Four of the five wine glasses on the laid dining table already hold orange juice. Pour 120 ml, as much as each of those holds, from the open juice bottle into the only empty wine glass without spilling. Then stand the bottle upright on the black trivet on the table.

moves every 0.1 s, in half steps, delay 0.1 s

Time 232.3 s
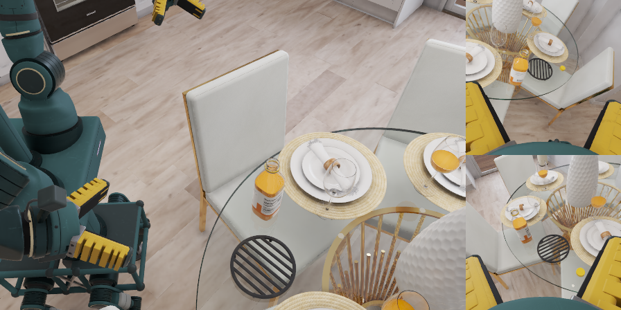C549 R461623323581543541545500411087e356574349 L473622466550543425425478437087e369576490

hold
R504506504
R510518510501498499500
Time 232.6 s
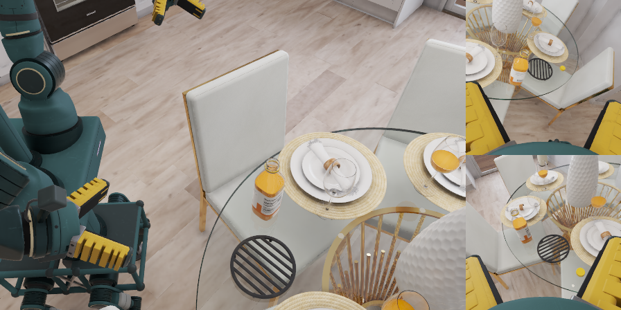C549 R461623323581543541545500411087e356574349 L473622466550543425425478437087e369576490

R518534521503496497500
R527548530504496496500
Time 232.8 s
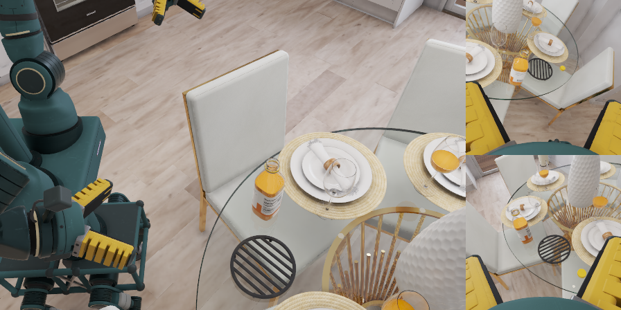C549 R462626325581541542546500411087e358574347 L473622466550543425425478437087e369576490

R536562540504496496500
R543572547504494493500
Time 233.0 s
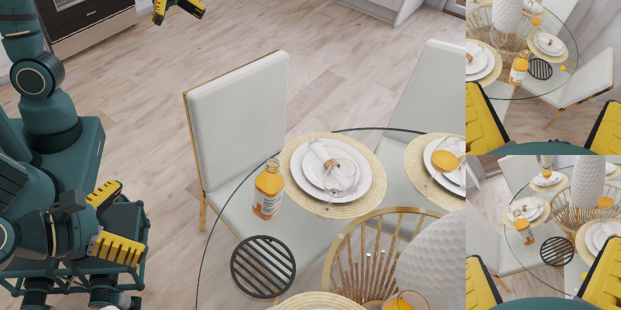C549 R466633329581539544548501412087e361574344 L473622466550543425425478437087e369576490

R548580554504492493500
R548582554504492493500
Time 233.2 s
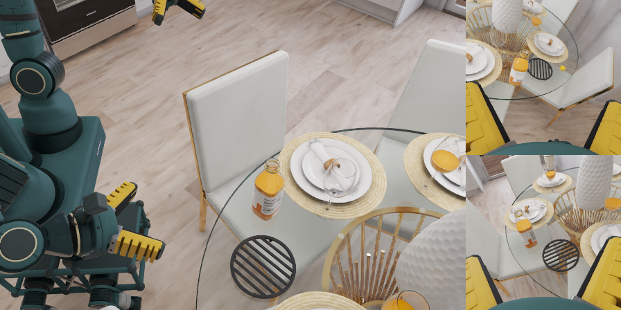C549 R471641335580536547550501414087e368574339 L473622465550543425425478437087e369576490

R549584556506494492500
R548580554506494492500
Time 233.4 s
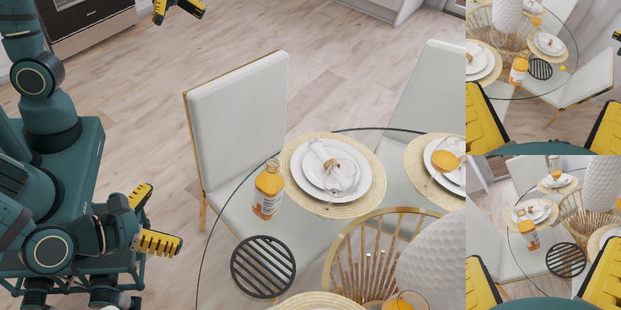C549 R476649341580533550553501415087e378576335 L473622465550543425425478437087e369576490

R548582554506492492500
R548582554506492492500
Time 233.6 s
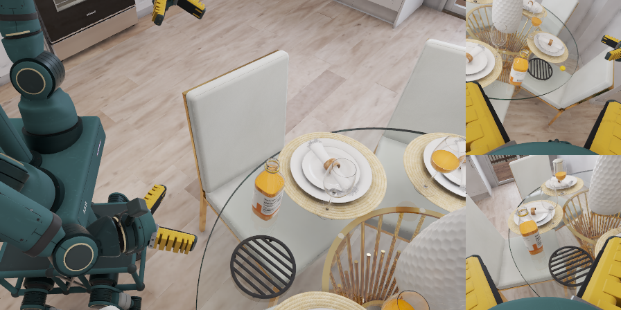C549 R481658346579530553555502417087e390578331 L473622466550543425425478437087e369576490

R549580553507492490500
R549580556507492490500
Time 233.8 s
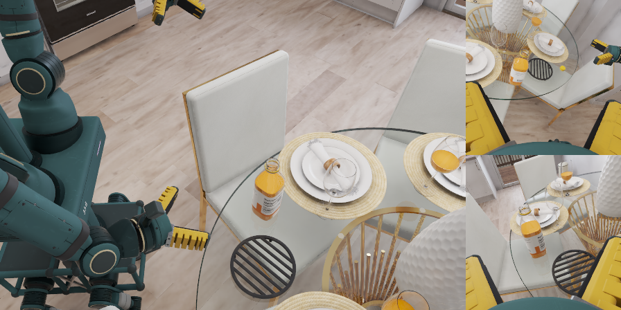C549 R487666352579526556558502418087e402583328 L473622465550543425425478437087e369576490

R549584556507490490500
R548580554507490490500
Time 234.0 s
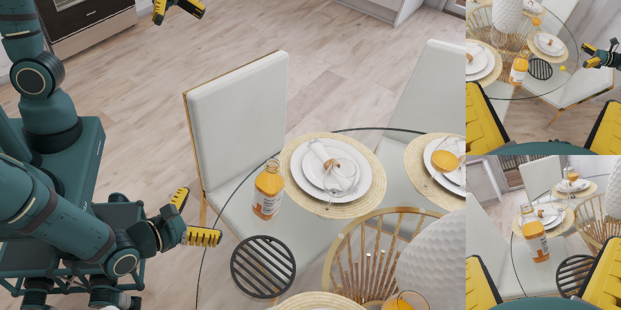C549 R492675358577522559561502420087e415589325 L473622465550543425425478437087e369576490

R548582554509490492500
R548582554509490489500
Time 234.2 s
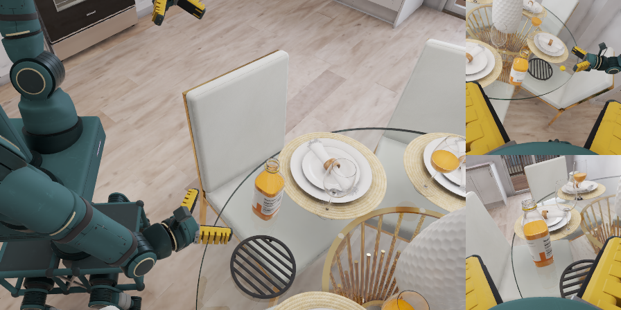C549 R496681362576519562563502422087e421593325 L473622465550543425425478437087e369576490

R548584554510488487500
R545582551510486487500
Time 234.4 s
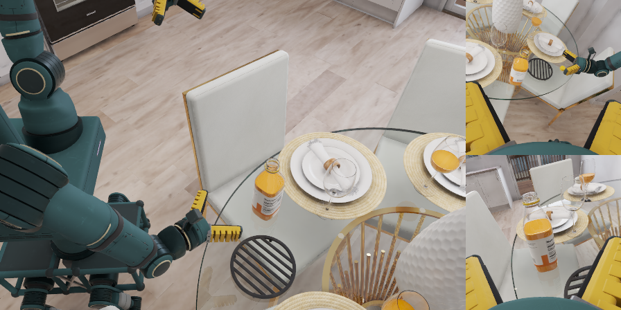C549 R502692369574512566567502426087e437608324 L473622465550543425425478437087e369576490

R541576547510486487500
R535566538510488487500
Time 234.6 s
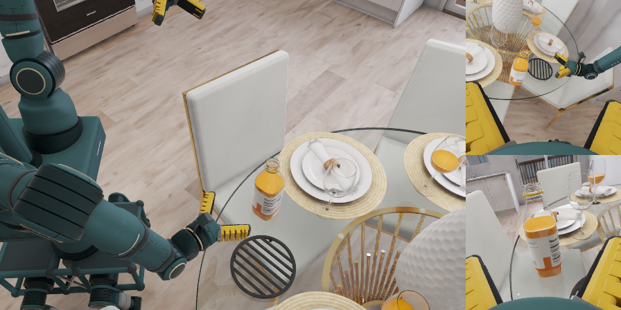C549 R506698373571508570570501429087e442613324 L473622465550543425425478437087e369576490

R525550528507490490500
R515536519
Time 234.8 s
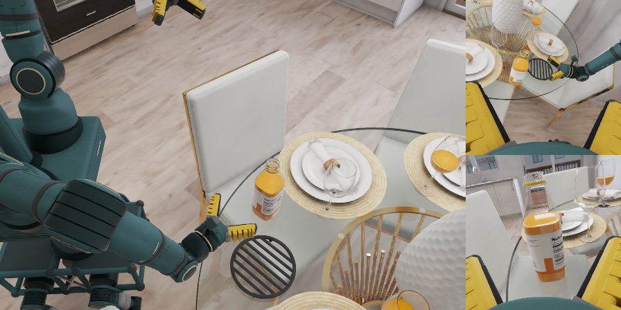C549 R510706377568501574574500432087e450627325 L473622465550543425425478437087e369576490

R508520509501498499500
hold
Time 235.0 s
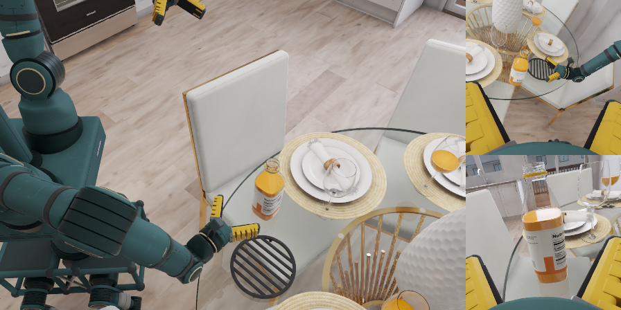C549 R510708378567501574574500433087e451629326 L473622465550543425425478437087e369576490

hold
R501500501
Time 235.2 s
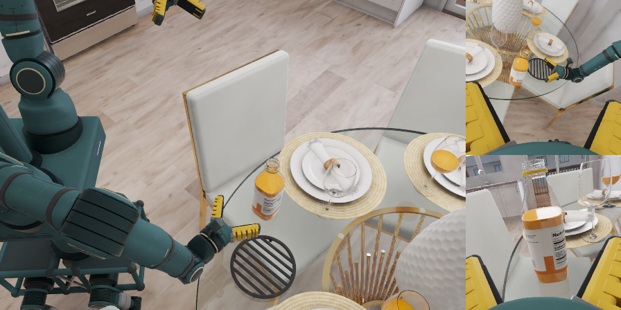C549 R511709378567500574574500433087e452630326 L473622466550543425425478437087e369576490

R506506509
R513514516
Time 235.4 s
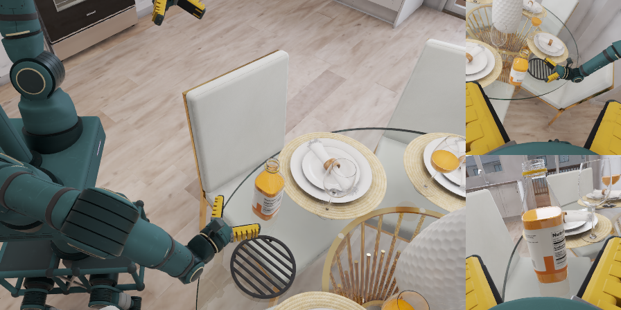C549 R511709379567500574574500433087e452630326 L473622465550543425425478437087e369576490

R522522526
R531528537
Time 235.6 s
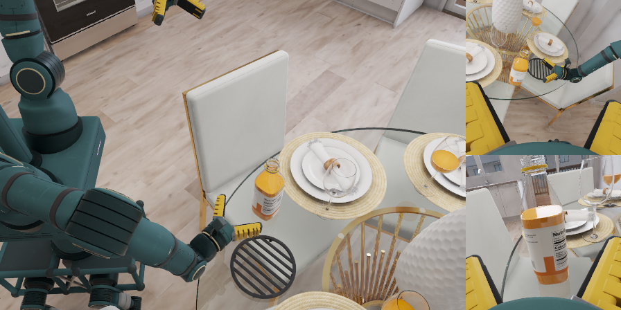C549 R513711381567500574574500433087e454633328 L473622465550543425425478437087e369576490

R538530547
R543528553
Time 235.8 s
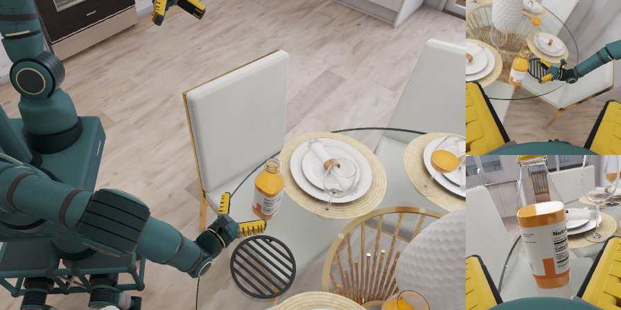C549 R517714386567500574574500433087e457637330 L473622465550543425425478437087e369576490

R545522551500500500500
R539516543
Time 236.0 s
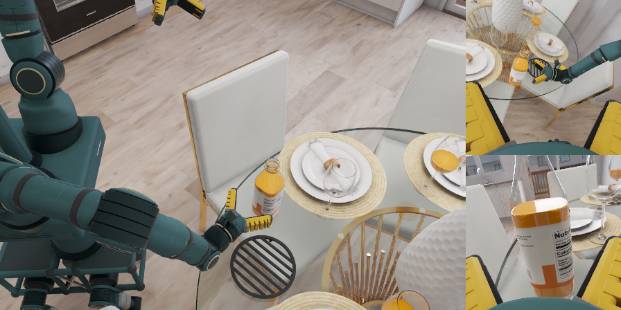C549 R521716390567500574574500433087e458639332 L473622465550543425425478437087e369576490

R535508538
R531504537
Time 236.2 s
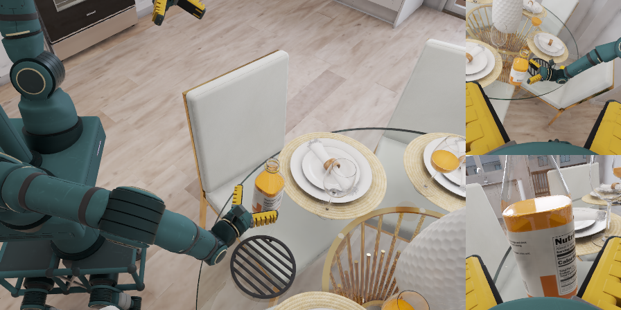C549 R526718396567500574574500433087e461643337 L473622465550543425425478437087e369576490

R524502530
R517502520
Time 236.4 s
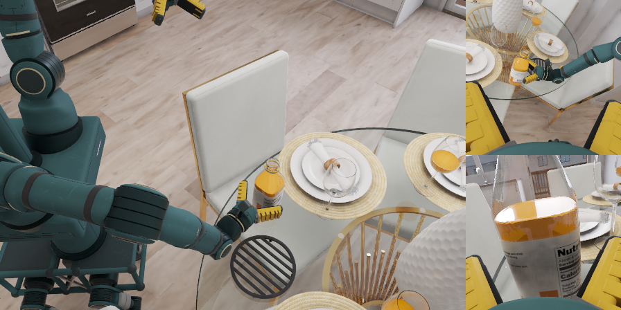C549 R528718399567500574574500433087e462644338 L473622466550543425425478437087e369576490

R508500509
R503500503
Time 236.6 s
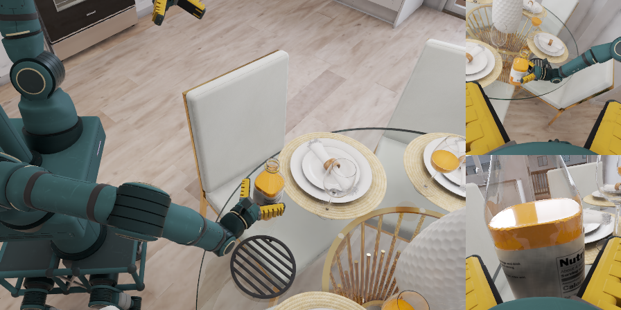C549 R530718400567500574574500433087e462645340 L473622465550543425425478437087e369576490

hold
R500500500500500500460
R500500500500500500460
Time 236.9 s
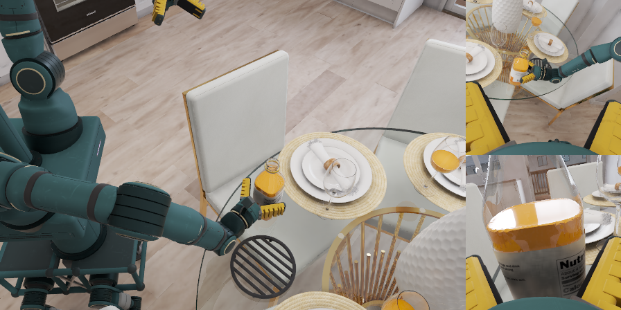C549 R530718400567500574574500433087e462645340 L473622466550543425425478437087e369576490

R500500500500500500460
R500500500500500500460
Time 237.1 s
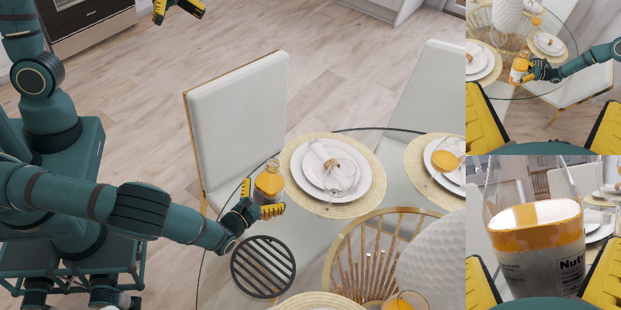C549 R530718400567500574574500433082e462645340 L473622465550543425425478437087e369576490

R500500500500500500490
R499502499500500500490
